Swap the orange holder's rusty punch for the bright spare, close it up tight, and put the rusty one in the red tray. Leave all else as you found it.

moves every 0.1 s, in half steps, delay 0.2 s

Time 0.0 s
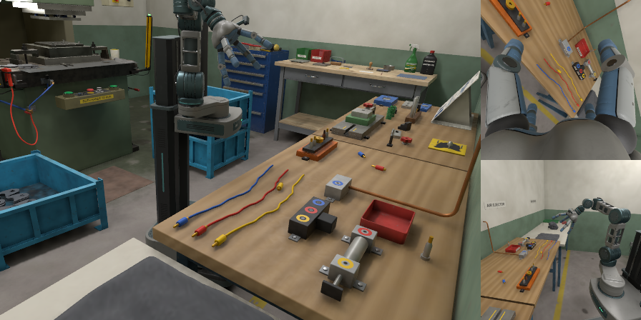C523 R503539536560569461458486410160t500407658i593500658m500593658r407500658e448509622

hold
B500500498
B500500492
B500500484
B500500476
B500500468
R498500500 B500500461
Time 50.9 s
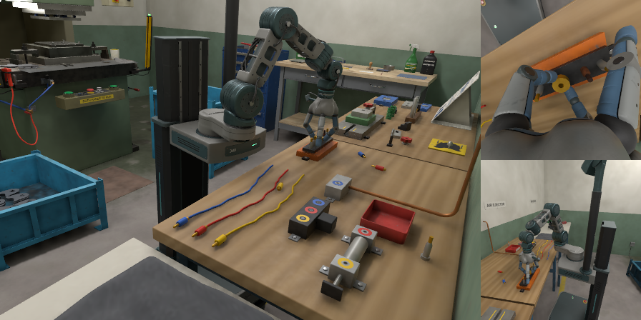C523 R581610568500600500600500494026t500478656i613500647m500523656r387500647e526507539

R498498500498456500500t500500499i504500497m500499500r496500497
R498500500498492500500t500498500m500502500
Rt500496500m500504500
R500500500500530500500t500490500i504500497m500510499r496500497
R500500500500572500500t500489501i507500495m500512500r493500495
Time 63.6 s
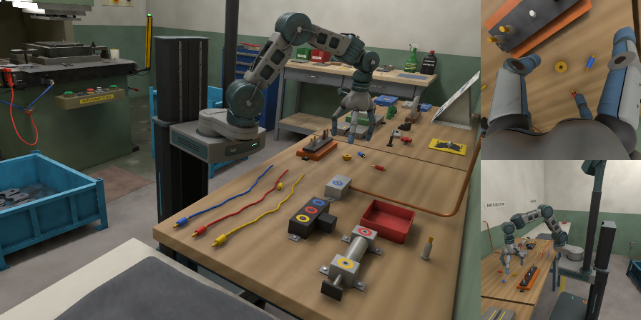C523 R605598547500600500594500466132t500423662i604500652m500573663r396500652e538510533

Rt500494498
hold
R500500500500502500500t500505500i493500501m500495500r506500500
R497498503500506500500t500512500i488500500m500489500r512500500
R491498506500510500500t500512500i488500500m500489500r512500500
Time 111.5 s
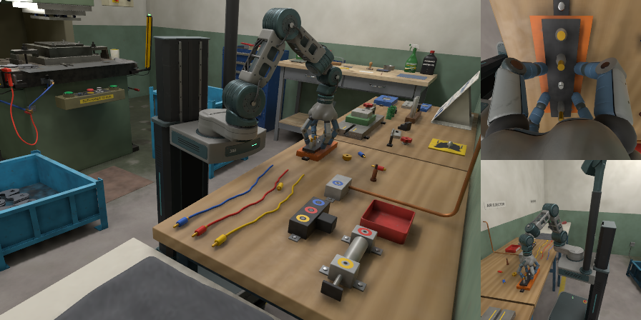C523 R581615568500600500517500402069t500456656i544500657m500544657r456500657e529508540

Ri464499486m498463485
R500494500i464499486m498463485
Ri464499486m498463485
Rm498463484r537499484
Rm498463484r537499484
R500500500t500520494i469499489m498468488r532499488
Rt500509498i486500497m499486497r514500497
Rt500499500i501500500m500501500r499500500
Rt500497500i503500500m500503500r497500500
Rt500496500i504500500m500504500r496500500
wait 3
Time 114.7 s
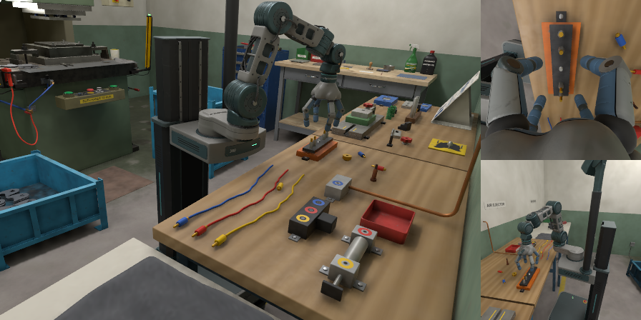C523 R581595568500600500517500402113t500433661i576500660m500566661r423500660e521503536

Rt500485497i524500487r479500488
Ri513500491m500506498r488500490
Ri510500492
Rt500502500m500496500
R501498498500496500500t500512500m500488500
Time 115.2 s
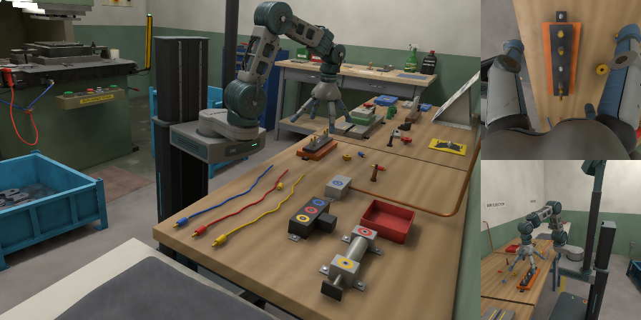C523 R581595568500600500517500402160t500407658i620500642m500593657r378500640e521503536

R505498497500494500500m500488500
R509500494500490500500t500510499m500489499
R510500491500486500500t500510499m500489499
R513500486500482500500t500511500m500488500
R517498485500478500500t500512500m500487500
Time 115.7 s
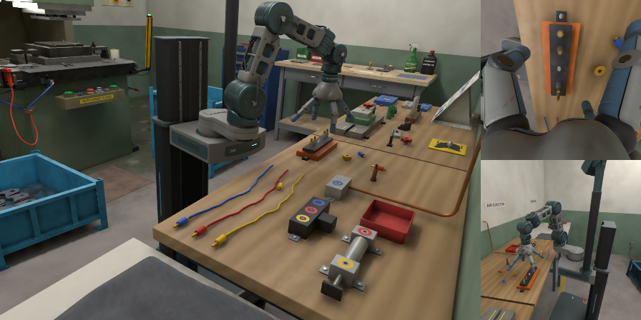C523 R583595566500600500524500403136t500422658i624500639m500577657r376500638e522504536

R519498485500476500500t500512500m500487500
R521498484500476498500t500511500m500488500
R518500483500476500500t500512500m500488500
R518500481500476500500t500512500m500488500
R520498482500476500500t500512500m500488500
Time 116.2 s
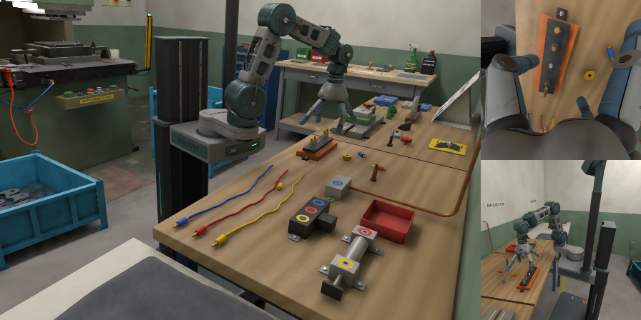C523 R587594562500600501544500410100t500441658i624500639m500559657r376500638e525505536

R520498482500476500500t500512500m500488500
R519498485500476500500t500512500m500488500
R519500485500476498500t500512500m500488500
R520498482500476498500t500512500m500488500
R520498482500476500500t500505499m500493499
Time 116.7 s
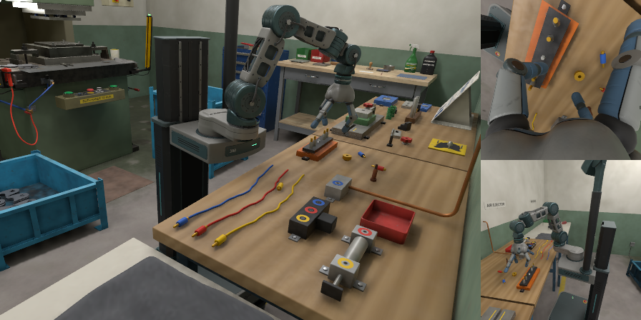C523 R592594558500600501563501422063t500460658i624500639m500542657r376500638e528506535

R518500483500476500500t500503500m500498500
R518500483500476500500t500506498i499500500m500492498r501500500
R518498483500476500500t500515495i495500504m500480492r503500503
R520498482500476500500t500502500i501500500m500497500r500500499
R521500484500476500500t500495502m500504502
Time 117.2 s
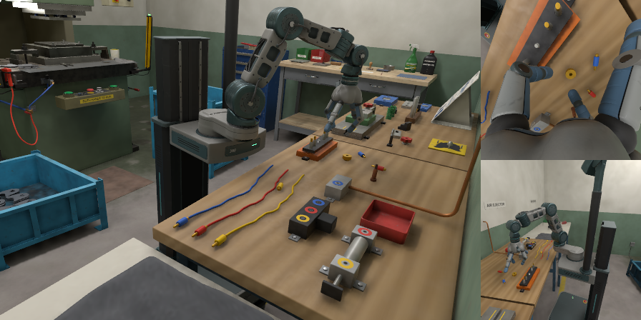C523 R598594553500600501579501438037t500472655i622500639m500528655r377500639e531507534

R519500485500476498500
R518506483498476499500
R518510483500478500500
R515516488500482500500
R513522488500484500500
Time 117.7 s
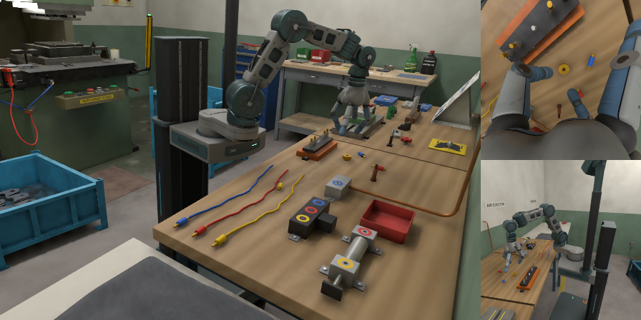C523 R603595549500600500590500457045t500467657i624500638m500532657r376500638e535509534

R508526492500488500500
R505532495500494500500
R501530498
R500522500
hold
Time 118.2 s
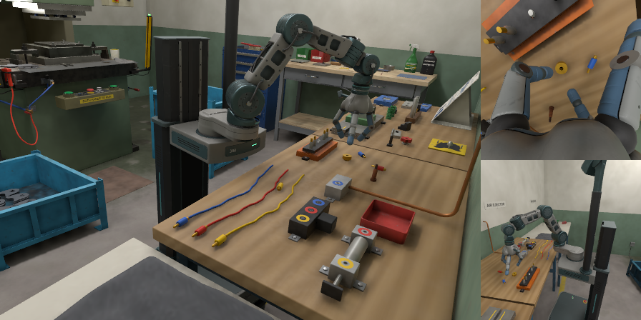C523 R605602547499600501594501465046t500467657i624500638m500532657r376500638e539511533

R500504500
hold
hold
hold
R500516500
R500534502500498498500
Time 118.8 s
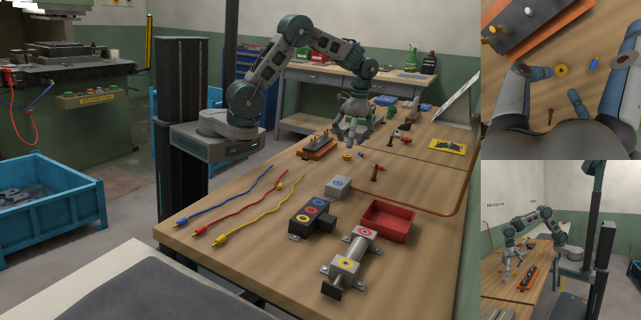C523 R605603547499600500594501465046t500467657i624500638m500532657r376500638e539512534

R500546502
R500546500
R500544498
R500540500
R500534500
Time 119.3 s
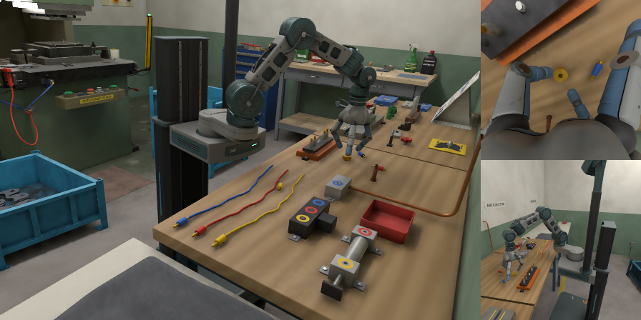C523 R605613547500600500594500466046t500467657i624500638m500532657r376500638e543514534

R500530500e510518499
R500518500
hold
hold
Rt500505500m500496500
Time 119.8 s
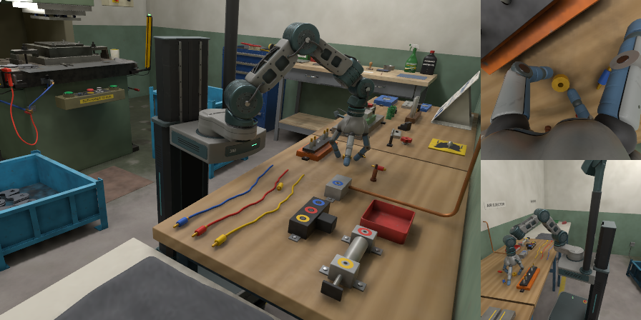C523 R605620547500600500594500466046t500467657i624500638m500532657r376500638e545517535

R500500498
Rt500505500m500496500
Rt500505500m500496500
Rt500505500m500496500
Rm500496500
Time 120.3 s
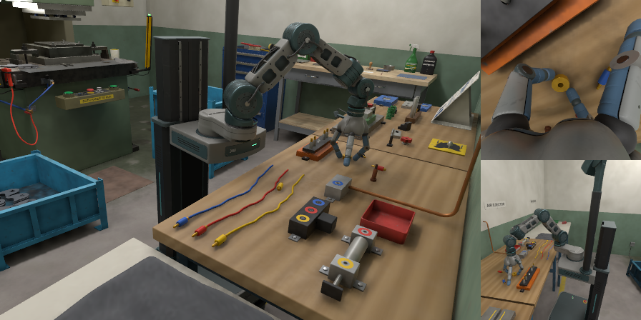C523 R605620547500600500594500466035t500473657i624500638m500528657r376500638e545517534

Rt500501499m500498499
Rt500507497i498500502m500490496r502500502
Rt500512494i494500505m500482491r506500505
Rt500514494i493500506m500479490r507500506
Rt500513494i493500506r507500506
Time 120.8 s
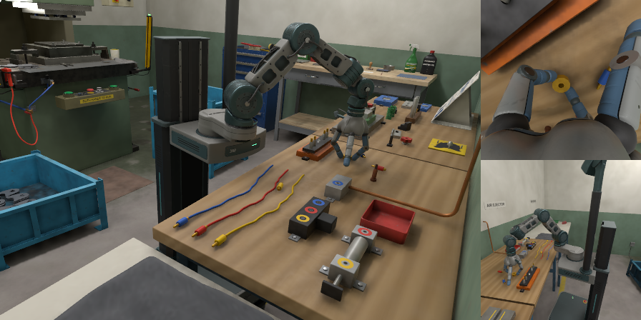C523 R605620547500600500594500466027t500478657i622500640m500524656r378500640e545517534

Ri493500505m500480490r507500505
Ri493500505r507500505
Ri493500505r507500505
Ri493500505r507500505
Ri493500505r507500505
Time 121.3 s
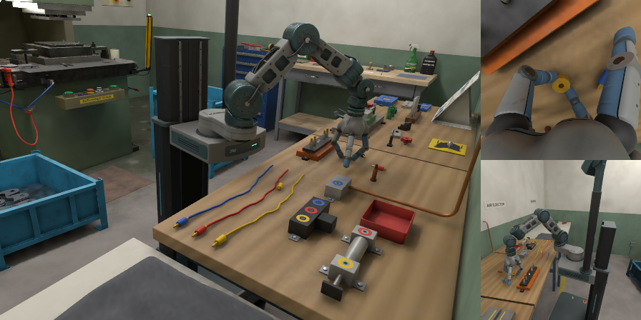C523 R605620547500600500594500466026t500478656i611500648m500523656r388500648e545517534

R500488500
R500470500i498500501
R500444500i502500498r499500500
R500418500
R497408503500504500500i499500501r498500498
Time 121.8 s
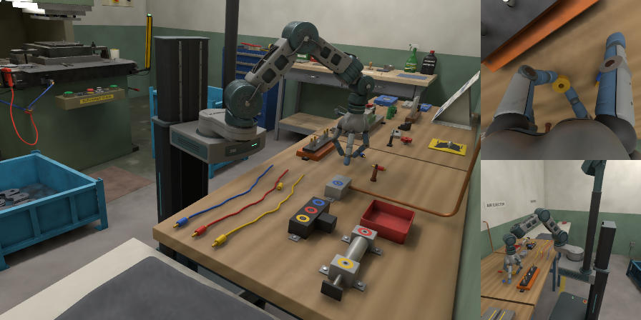C523 R605614547500600500594500466026t500478656i605500652m500523656r395500653e542515534

R493416506500508500500i494500503r497500498
R485438512500516502500i495500503
R476460521500526502500i499500500
R468478527500534502500i498500501
R464490530498538500500
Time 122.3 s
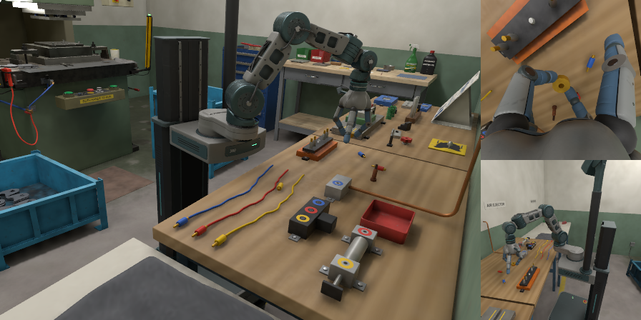C523 R602596550500600501589500455026t500478656i602500654m500523656r391500650e535509534

R464498530500538500500
R465500532500538500500
R464500530500540502500
R465498532500540500500
R464500530500540500500
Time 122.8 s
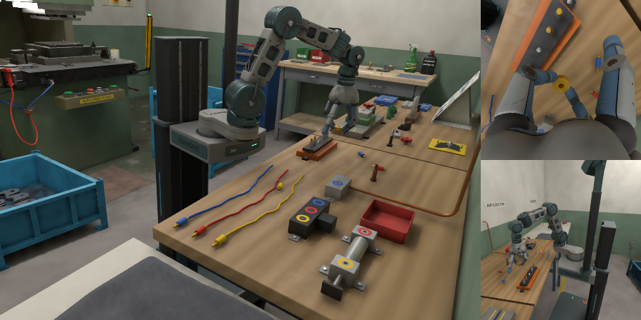C523 R593595558500600500568500427026t500478656i601500655m500523656r391500650e528506535

R462498530500540500500
R464502530500538502500
R468508527500534502500
R474520521500528500500
R481536515500520500500
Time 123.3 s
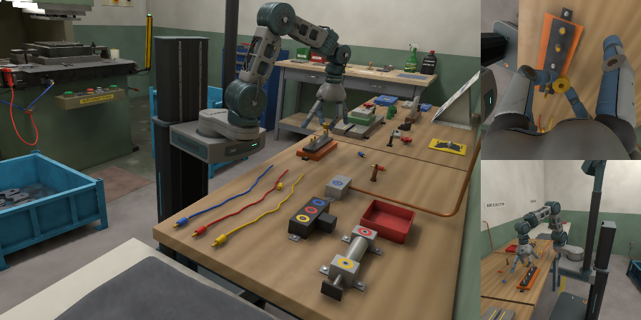C523 R584596565500600500539500408026t500478656i601500655m500523656r391500650e523504537

R490546509
R497544503502504500500
R500530500
R498512499500500500500
hold
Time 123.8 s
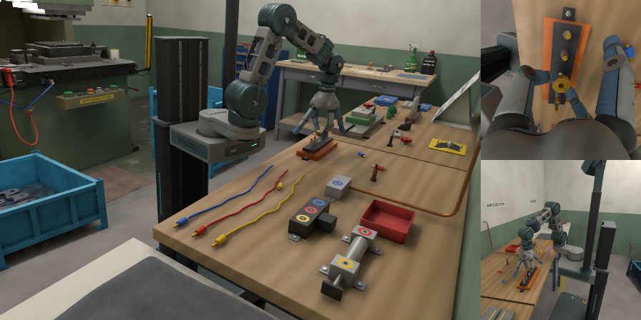C523 R581605568500600500529500404026t500478656i601500655m500523656r391500650e525505538

hold
hold
R500508500
R500516502
R500516502
R498510500
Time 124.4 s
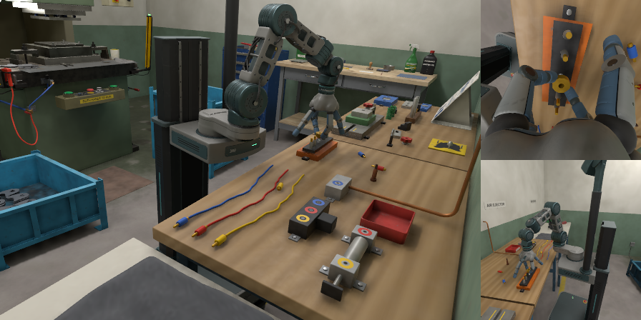C523 R581607568500600500530500405026t500478656i601500655m500523656r391500650e526505539

R498508500
R500508500
hold
hold
R500502500500546500500i499500500m500478489
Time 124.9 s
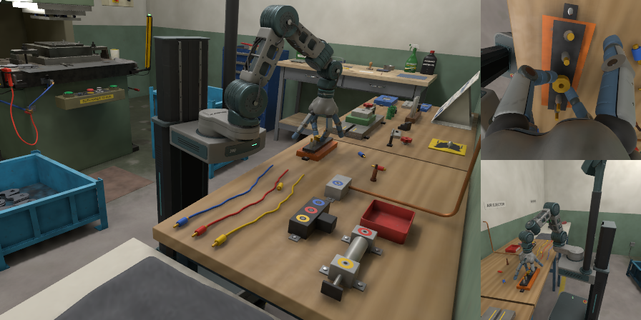C523 R581610568500600500530500405026t500478656i601500655m500523656r391500650e527506540

R500502500500584500500t500510496m500483492e497506497
R500500500500564500500t500503499m500494498
Rt500499500i501500500m500501500
R500498500500500500500t500497500m500503500
R500498500500488500500t500495500m500505500
